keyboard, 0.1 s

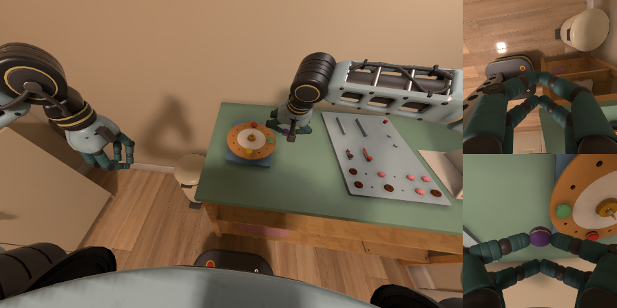R 179 353 374, 11 92 37, -97 1 26, 19, tips 19 -17 109, 19 18 109, -19 6 108, -19 -6 108. L -285 329 228, 1 100 0, 28 -1 96, 0, tips 18 5 130, 19 -8 130, -19 -8 131, -19 6 130. Base. Camera 456, 0 80 60, 100 0 0

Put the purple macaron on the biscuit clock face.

R> a24 w7 q5 x15
